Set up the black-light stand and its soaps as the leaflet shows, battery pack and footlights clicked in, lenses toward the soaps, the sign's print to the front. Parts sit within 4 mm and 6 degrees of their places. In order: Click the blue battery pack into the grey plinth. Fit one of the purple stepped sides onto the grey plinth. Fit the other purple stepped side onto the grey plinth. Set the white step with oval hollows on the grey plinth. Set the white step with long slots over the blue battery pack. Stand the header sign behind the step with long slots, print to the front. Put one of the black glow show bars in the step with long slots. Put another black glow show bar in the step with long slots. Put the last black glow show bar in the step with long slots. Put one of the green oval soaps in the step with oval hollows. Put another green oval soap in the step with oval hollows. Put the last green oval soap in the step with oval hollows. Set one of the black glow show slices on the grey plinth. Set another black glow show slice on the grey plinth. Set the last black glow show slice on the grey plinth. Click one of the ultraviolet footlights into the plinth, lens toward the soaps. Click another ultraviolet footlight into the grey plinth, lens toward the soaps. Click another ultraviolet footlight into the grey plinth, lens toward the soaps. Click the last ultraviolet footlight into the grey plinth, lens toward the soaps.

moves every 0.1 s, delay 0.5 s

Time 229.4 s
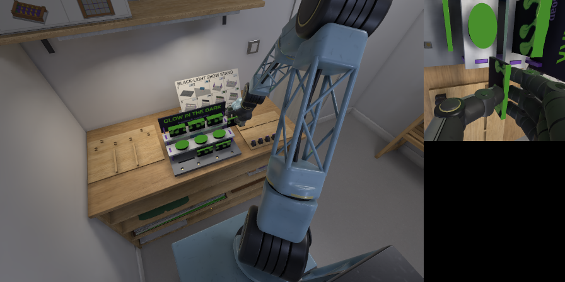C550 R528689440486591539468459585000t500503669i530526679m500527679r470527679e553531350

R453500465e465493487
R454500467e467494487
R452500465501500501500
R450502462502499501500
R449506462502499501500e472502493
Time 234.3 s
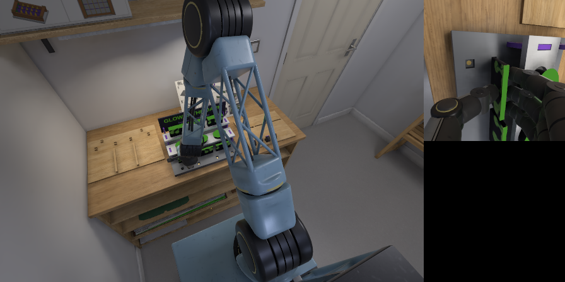C550 R462715396483589542468454583011t500492675i530526679m500527679r470527679e497540358

Ri500501500m500501500
hold
hold
R500492500
R500484500
R501475499
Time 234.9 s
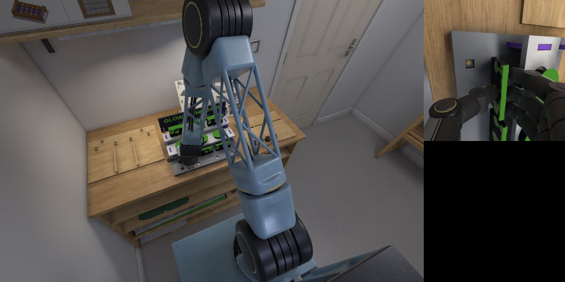C550 R462715396483589542468454583011t500493673i530528678m500528678r470528678e497540358

R501469499
R500466500
R500468500
R500480500
hold
hold
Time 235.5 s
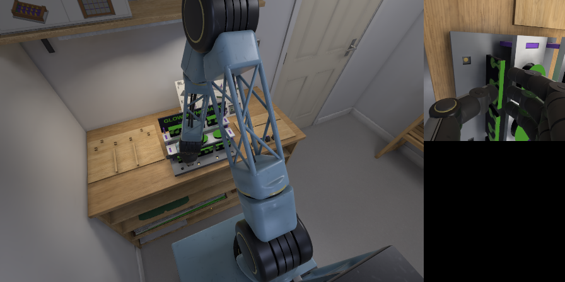C550 R462707396483589542468454583011t500494673i530528678m500528678r470528678e499535352

hold
hold
hold
hold
Rt500499500i500501500m500501500r500501500
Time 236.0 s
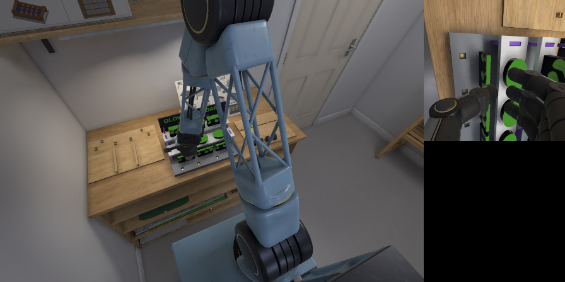C550 R462696396483589542468455583012t500494673i530528678m500528678r470528678e500525339

Rt500488505i500514503m500509502r500513503
Rt500460511i500545503m500529505r500545504
Rt500437509i500576490m500547503r500576491
Rt500429499i500578477m500550497r500572482
Rm500535494r500545481
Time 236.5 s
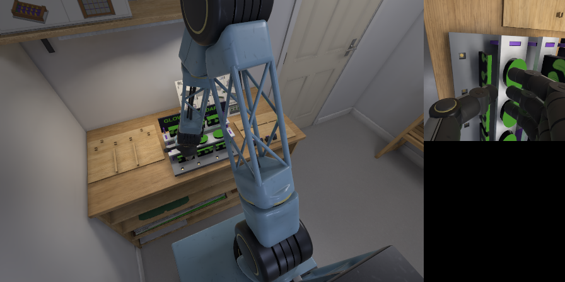C550 R462696396483589542468454583012t500494673i530528678m500528678r470528678e500525339

Rt500469492i500521487r500517490
Rt500483494i500509493m500507498r500514489
Rt500492497
hold
Ri500502498
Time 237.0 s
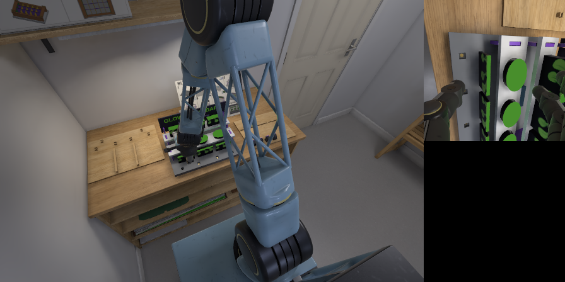C550 R462696396483589542468454583126t500430683i530610668m500579681r470606671e500525339

hold
hold
hold
R504499501t500503500i500502498m500496500
R510498502t500507500m500493500
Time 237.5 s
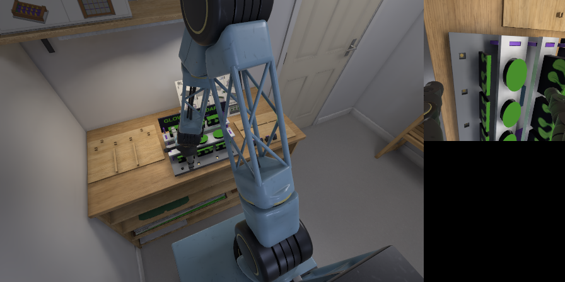C550 R462696396483589542468454583152t500408676i530623659m500591678r470624658e500525339

R516499503500498500500t500510500m500490500
R521501505500496499500t500510500m500490500
R525502506500494498500t500509500m500490500
R529503506500493498500t500508500m500490500
R532503506500492499500t500507499m500489499
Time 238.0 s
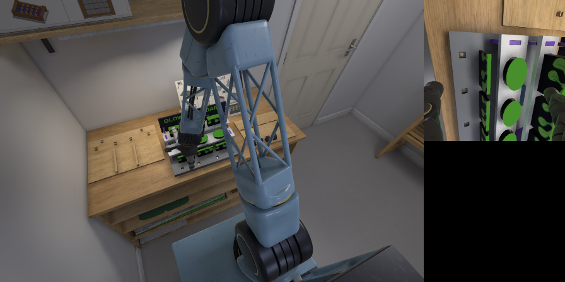C550 R464696397483589542468454583152t500409676i530622659m500588678r470624657e501525339

R533504507499490498500t500506499m500489500
R533504508499488498500t500506499m500489500
R532504508500488498500t500507499m500489500
R533503508500489498500t500508500m500489500
R532503507500489498500t500509500m500489500
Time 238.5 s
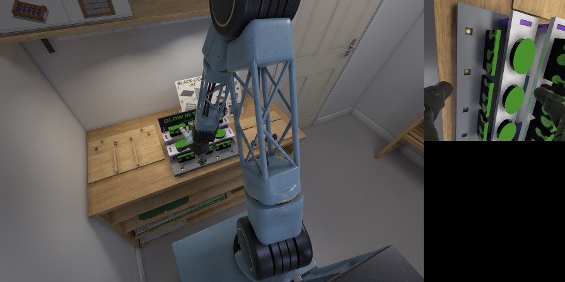C550 R477697399481589541459455579125t500423677i530622660m500572678r470624657e512525343

R532504507501489499500t500509500m500488500
R532504507501489499500t500509500m500488500
R532504507500489499500t500509500m500488500
R531503507500489499500t500509500m500488500
R531503508501490499500t500509500m500488500
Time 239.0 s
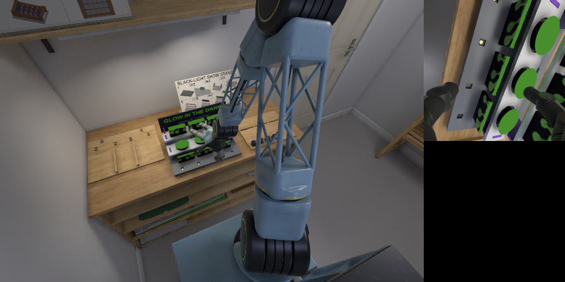C550 R494699403477591536441458569099t500433676i530622660m500555678r470624657e532527348

R531504507501490499500t500510500m500488500
R530504507501489499500t500511500m500490500
R531503507501489499500t500511500m500495500
R533503507501489499500t500512500m500496500
R533504507501489499500t500512500m500498500
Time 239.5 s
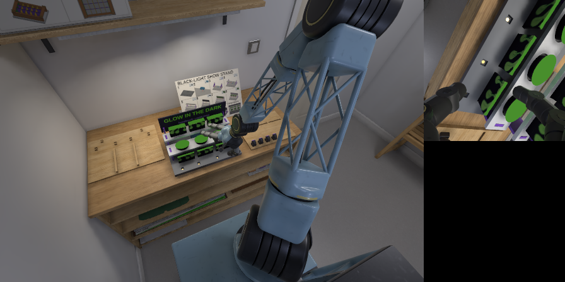C550 R512701407473591531427459554069t500445676i530622660m500537678r470624657e556531349

R533504508502489500500t500512500
R532504508502489500500t500502499m500497499
R533504508502489500500t500508497i500501499m500485495r500496503e547526483
R533504508501488500500t500502500i500503497m500501500r500501500e544527482
R532504508502488500500t500503501e543530481
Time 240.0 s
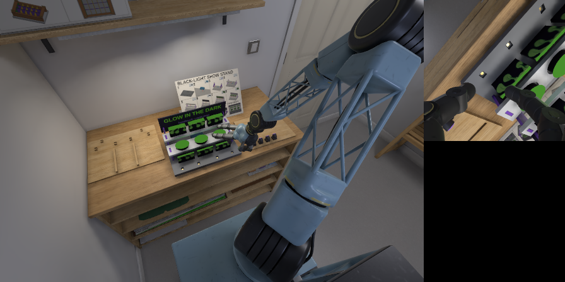C550 R529703410469591527416461537042t500460676i530622660m500526678r470624657e582539345

R533504508502489500500t500502501e541531481
R533504509502489500500t500501500m500499500e537531482
R532503511502489500500t500509497i500501499m500485495r500495504e533532483
R531503511502489500500t500502500i500503497m500501500r500501500e529532485
R531503512503489500500i500505496e526532487
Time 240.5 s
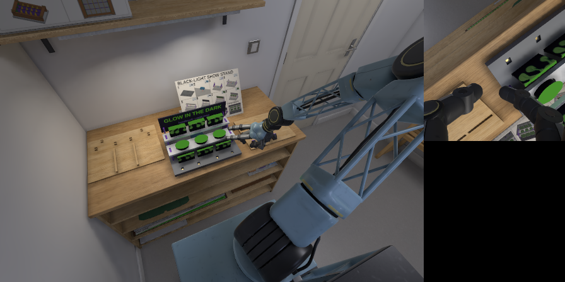C550 R547705414464591522410460516027t500470675i530621660m500520676r470623658e609553335

R531503514503489500500
R530503516503488500500i500504496
R529503518503488500500i500501499m500501501
R527502520503489500500
R526501521503490500500
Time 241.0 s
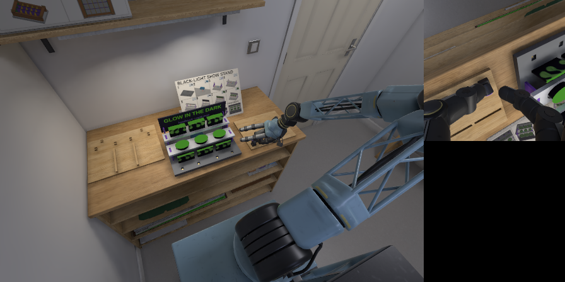C550 R564707419460590517408460494021t500474675i530620661m500519676r470623658e628570326

R524500523502490501500
R521500524502491501500
R518501523502494500500
R516501519502496499500
R514500516501497500500e500514508
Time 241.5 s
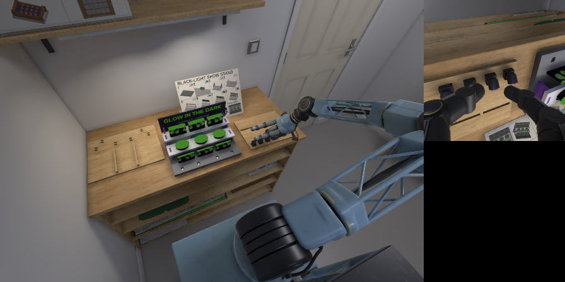C550 R580708428456589513412461472029t500473675i530625657m500525678r470625656e638587323

R511501512501498500500e500512506
R506503508e500508504
R502503504e499502503
Re499499502
hold
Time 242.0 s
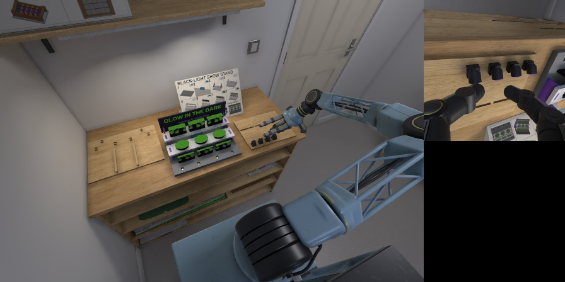C550 R591708440454588510418461459029t500473675i530625657m500525678r470625656e639599328

hold
R500511500
R500523500500500499500
R500529500
R500525500
R500515499
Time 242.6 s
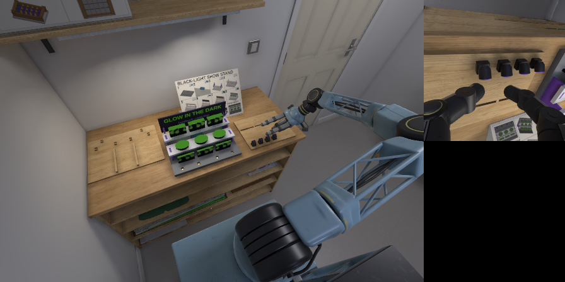C550 R594709443453588510418461458029t500473675i530625657m500525678r470625656e639603330

hold
hold
hold
hold
Rt500502501m500496500
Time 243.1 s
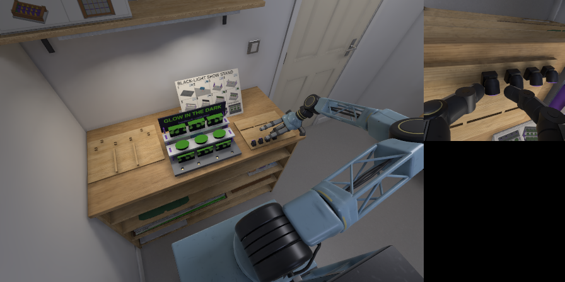C550 R594720443454588509418462458029t500473675i530625657m500525678r470625656e639608333

Rt500504501m500495500
Rt500504500m500495500
Rt500501500m500499500
Rt500513495i500497503m500479491r500496503
Rt500526488i500493506m500460479r500493506
Rt500535482i500493506m500451469r500493506
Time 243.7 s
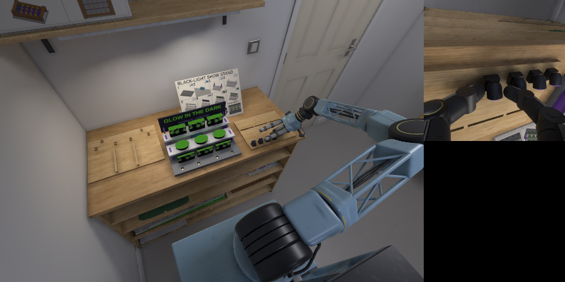C550 R594721443454588510418462458026t500474676i530625657m500523678r470625656e639609333

Ri500492506r500492506
Rt500535482i500492506m500452470r500492506
Ri500492506r500492506
Ri500492505r500492505
Rt500529486i500492505m500457476r500492505
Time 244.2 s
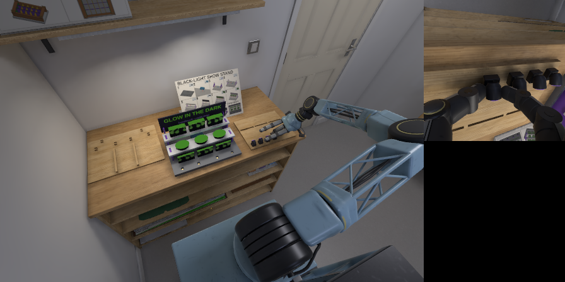C550 R594721443454588510418462458018t500477675i530620661m500518677r470621660e639609333

R499492499t500524489i500492505m500464481r500492505e501497497
R499478498t500519492i500492505m500471487r500492505e501489494
R492469487500499500500t500515495i500492505m500477491r500492504e503479485
R482470470500498501500i500495502r500493503e505472476
R470480458i500499500e505470472
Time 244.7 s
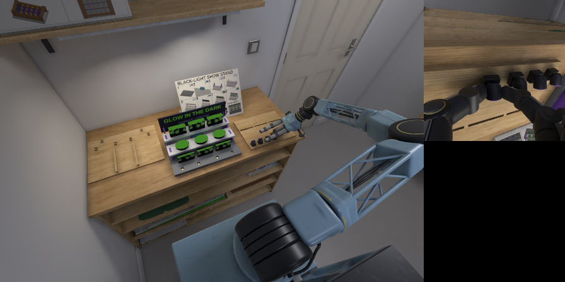C550 R594721442454588510418462458017t500478675i530608669m500518677r470608669e639609333

R458490457t500519492m500472487r500496502e503475477
R448498463t500522490i500499500m500468484r500498501e497477490
R441501471t500522491i500497501m500469485r500497501e491478503
R438501477i500497501r500499500e487480513
R436501482t500524489i500497501m500464481
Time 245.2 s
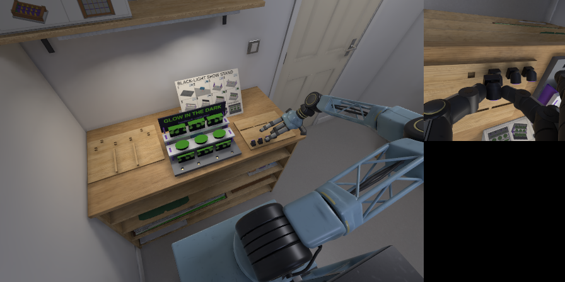C550 R588709434454588509418462457018t500477675i530598676m500519677r470597675e640600327

R435501485t500527487m500460477
R434501486t500530485i500499500m500456474r500501500
R435501486t500531484m500454472
R435501487
R438502487
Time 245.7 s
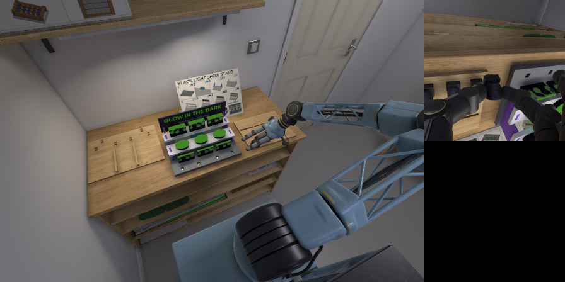C550 R558709417454588509418462457018t500478675i530595676m500519677r470593677e637587324

R441504488
R453508490e461488532
R471513494e473497524
R487512497e485502515
R496506499e495502506
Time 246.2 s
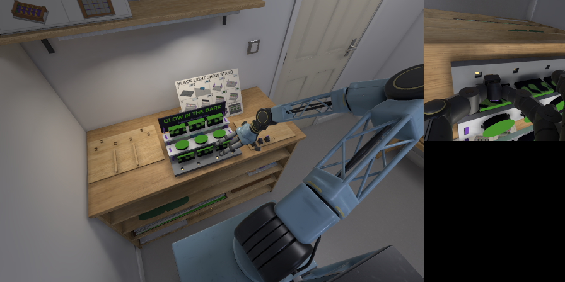C550 R523710410453588509419461457017t500479674i530594676m500519677r470594677e620574342

Rt500529486m500456474e500501501
Rt500524489i500497502m500462480r500496501
Rt500519493i500493503m500470486r500494502
Rt500514496i500495502m500477491
Rt500514495i500499500r500500501
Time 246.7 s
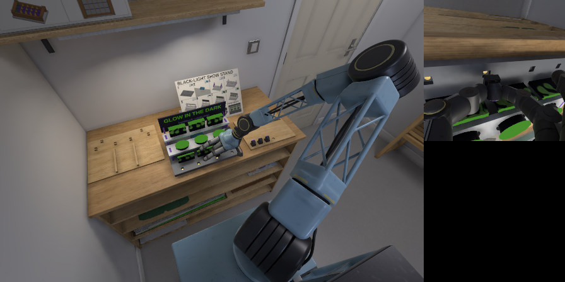C550 R505715407453588509419461456017t500479674i530594676m500519677r470594677e602568357

R501502500i500503499m500478491r500503499
R501504500
R501506500t500514495i500504499m500479491r500503498
R501506500
R500505500
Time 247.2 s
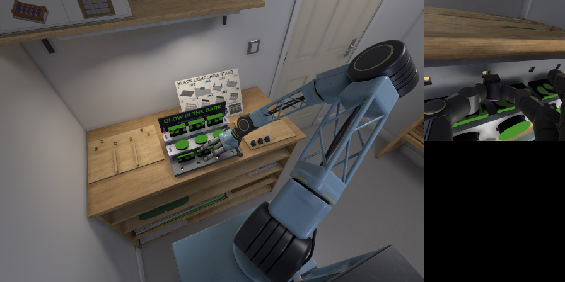C550 R505715407453588509419461456018t500477675i530589679m500519677r470589678e602568358

R499506500t500516494i500501499m500476490
R499507500t500519492m500472487r500501500
R499508499t500522491m500467484
R499510499t500525489m500462480
R499511499t500529486m500455474
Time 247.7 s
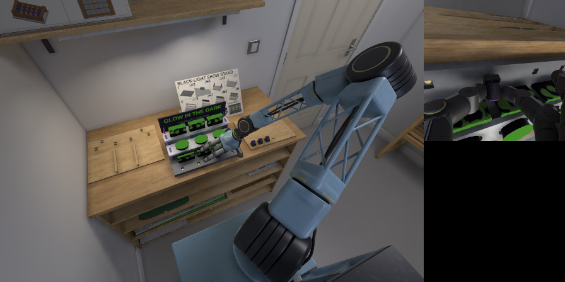C550 R505717407453588509419461456018t500477675i530594677m500519677r470593677e602570358

R498512499t500533483m500451469
R498514498
R499500501500500500500
hold
hold
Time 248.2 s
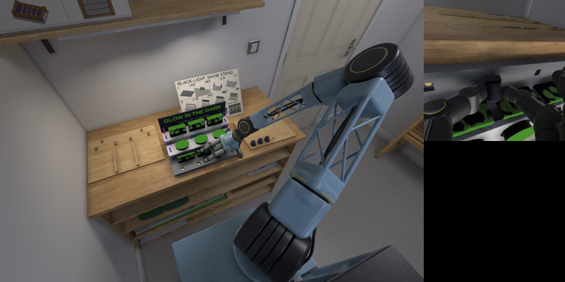C550 R506719408453588509419461456017t500479674i530595676m500519676r470595676e602571360

R499502500
Rt500533483
hold
hold
R499499500
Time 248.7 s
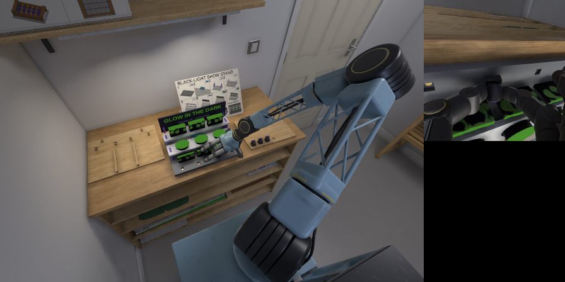C550 R506718408453587510419461457017t500479674i530595676m500519676r470595676e602571359

R499495500
R499494500
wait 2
R499501499502499497500
R498500497504499493500
R495499497505499492500
R496498498505499492500
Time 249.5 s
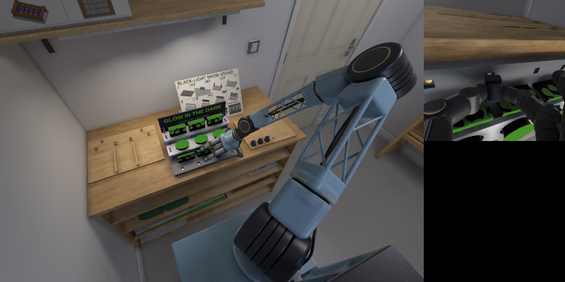C550 R506717408453588510419461456017t500479674i530595676m500519676r470595676e602570358

R500498499
hold
hold
hold
hold
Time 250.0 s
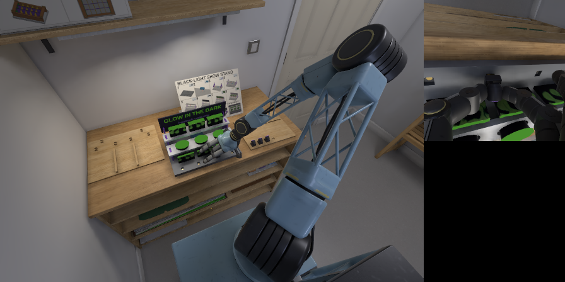C550 R505717407459590513417469454017t500479674i530595676m500519676r470595676e588559362

hold
R500500500
R498500500
R498501500
R499504500
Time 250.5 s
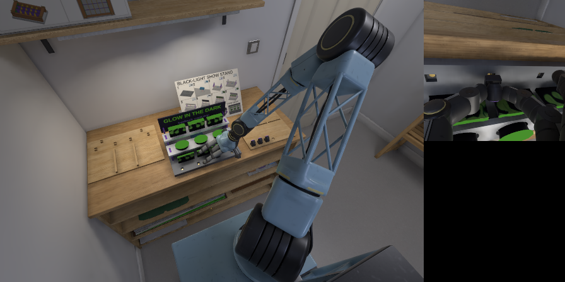C550 R505716407463592515416474452017t500479674i530595676m500519676r470595676e578553362

R500505500
R500506500
R500508500
R500510500
R500512499
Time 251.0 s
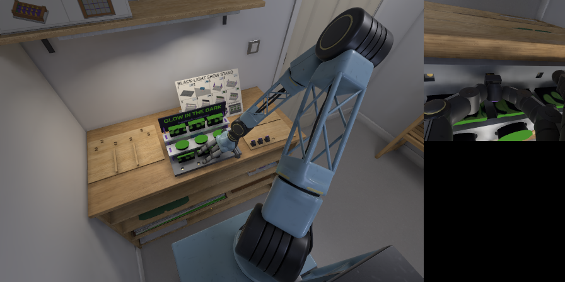C550 R504717407463592515416474453017t500479674i530595676m500519676r470595676e577553363

R499514499
R499516499
R499501501500500500500
R499500500
R498502500500500499500
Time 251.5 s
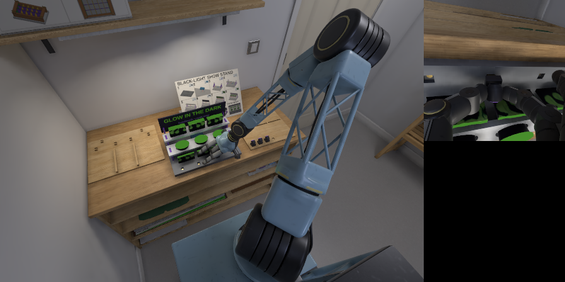C550 R504718407462591516416474452017t500480674i530595676m500519675r470595676e576554364

hold
hold
hold
R498499499
R498497499
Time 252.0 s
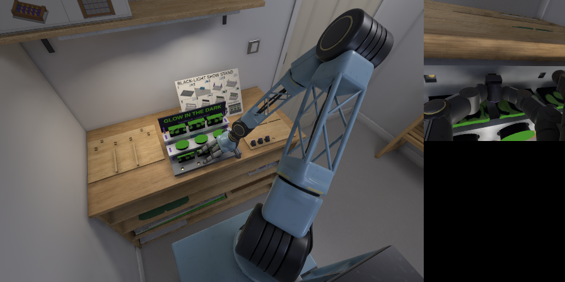C550 R504717407462591516416473452017t500479674i530595676m500519675r470595676e577554363

hold
hold
hold
hold
hold
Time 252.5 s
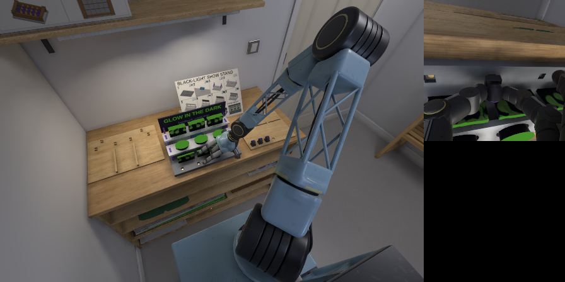C550 R504717407463592516416474453017t500479674i530595676m500519675r470595676e575552363

R501500499
hold
hold
hold
R501500501
hold
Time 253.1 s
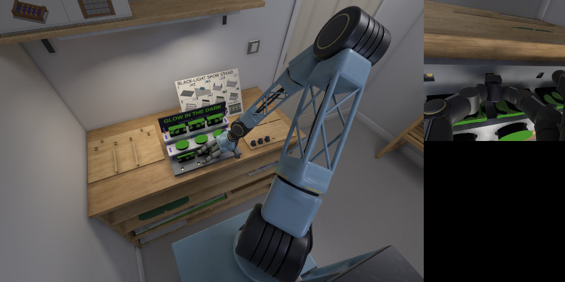C550 R504717407463592516416474453017t500479674i530595676m500519676r470595676e575552363

R501502501
R500505500
R500506500
R500506500
R500508500
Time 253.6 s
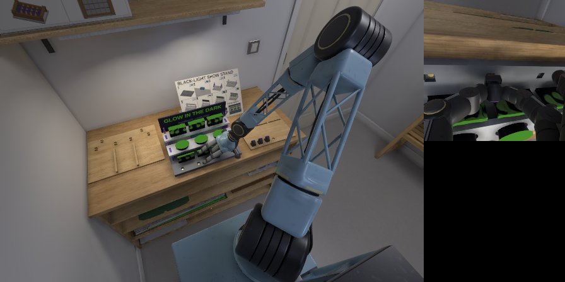C550 R505717407463592516416474453017t500479674i530595676m500519676r470595676e576552363

R500510500
R499511500
R499512500
R499514500
R500514500499500499500
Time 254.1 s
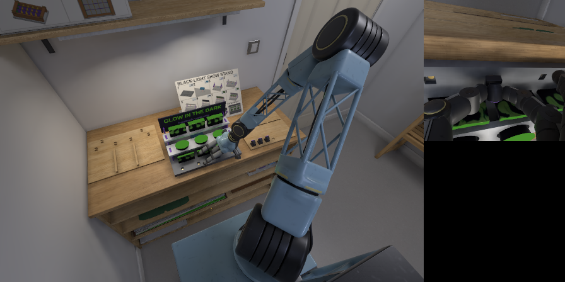C550 R505718407463591516416474452017t500479674i530595676m500519675r470595676e575553364

R500516500
R500518499
R499519499t500529486
R499520499
R499516499
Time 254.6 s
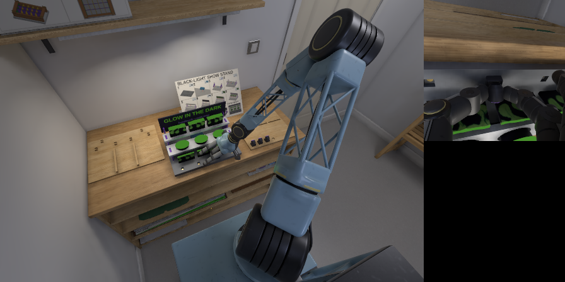C550 R505720408463591516416474452016t500481673i530595676m500521675r470595676e574554366

R499510499
R499505499
R499501499
R500500499
hold
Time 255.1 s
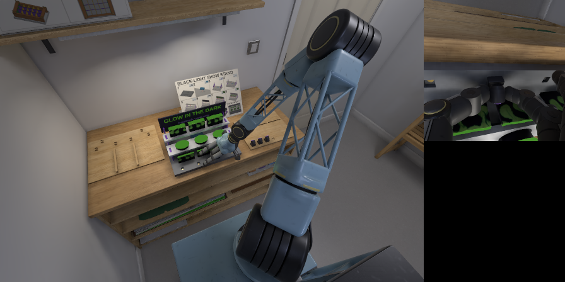C550 R505720408463591517416474452016t500483672i530595676m500523675r470595676e573554367

Rt500531484
R500502500
R500500500
hold
hold
hold
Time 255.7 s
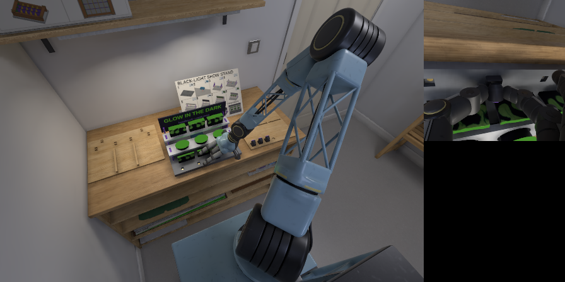C550 R505719407463592516416474452017t500480673i530595676m500521676r470595676e574554365

Rt500527487m500456476
Rt500512496m500480493
Rt500499500m500499500
Rm500499500
Rm500500499
Rt500500499m500499499
R500500500
R501490501
R504477502
R513474505500500501500t500501500m500498500e538498476
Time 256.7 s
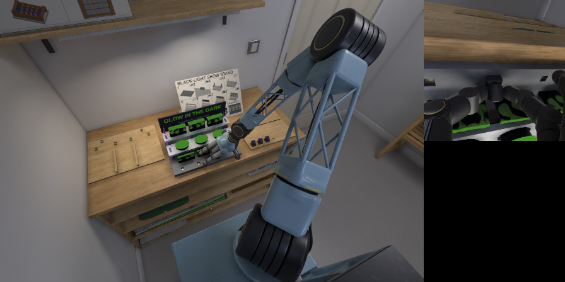C550 R505719407463592515416474453021t500478674i530595676m500523677r470595676e574554365

R522480508499500502500t500498501i500512494m500500501r500512494e545506476
R527485511t500496502i500520489m500502501r500519489e543509477
R534488515499501502500t500496502i500520488r500519489e541511477
R546493519498501503500t500496502i500517488m500502501r500516489e544517478
R557498524498501503500i500512491m500502501r500512491
R561500526498501503500r500508493
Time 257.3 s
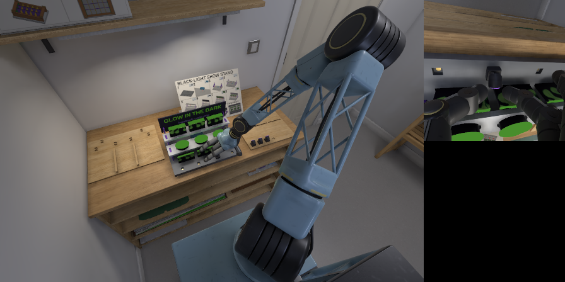C550 R507712408463592516416474453020t500478673i530595676m500522676r470595676e583552358

R560501525498501503500i500504497r500505495
R559501525498501502500
R559501525498501502500
R559500525498501502500i500501499r500501499
R557501524499501502500
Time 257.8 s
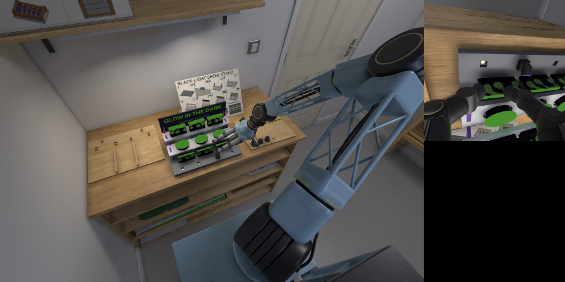C550 R529706417460591513416470455027t500474676i530621661m500524678r470619662e607559345

R554503522499501502500r500501500
R544506518i500502498
R529510513
R515510507
R505506503
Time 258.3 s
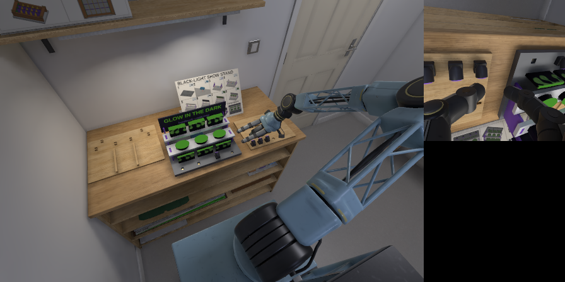C550 R562706430456589510417464457028t500473676i530623658m500525678r470624657e627577335

Ri500503497
R499500500500500500500
hold
hold
hold
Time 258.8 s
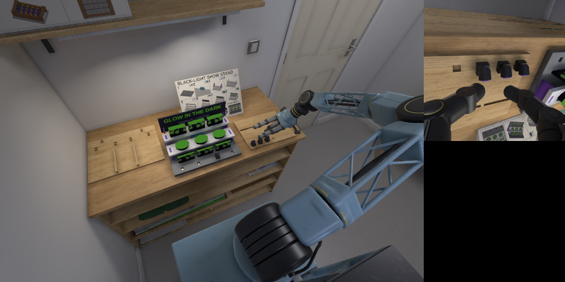C550 R583710438453588509418461458028t500473676i530623659m500525678r470625657e633589334

hold
R499499500
R498499500
hold
hold
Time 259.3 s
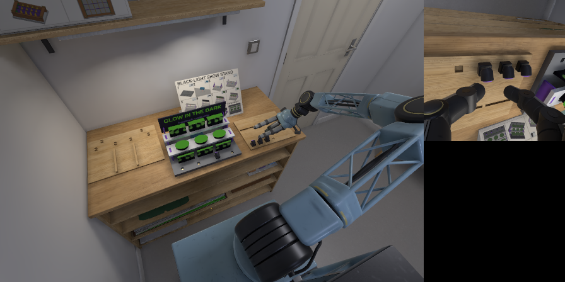C550 R583710438453588509418461458028t500473676i530622659m500525678r470625657e633589334

hold
R499511500
R499522500500500499500
R499527501
R499523500
R500514499
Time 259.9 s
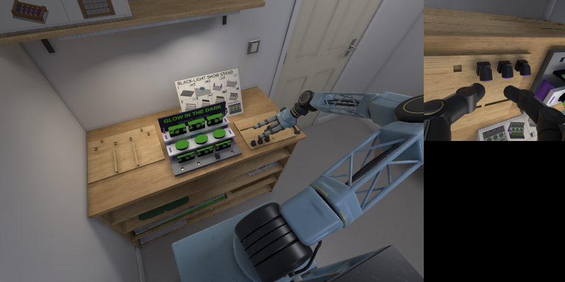C550 R583710438454588509418461458028t500473676i530622659m500525678r470625657e633589334

hold
Rt500499500
hold
Rt500501500i500502498m500498500
Rt500505500m500495500
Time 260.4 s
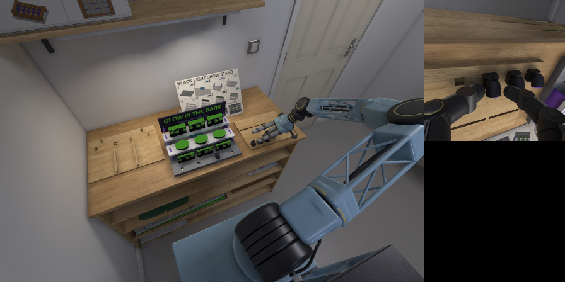C550 R582721438454588509418462458028t500473676i530622659m500525678r470625657e633595337

hold
Rt500501500m500495500
Rt500512495i500501499m500480492r500498502
Rt500525489i500498502m500462480r500495505
Rt500534482i500494505m500452469r500491508
Ri500492506m500454472r500491507
Rt500535482i500492506m500453471r500492506
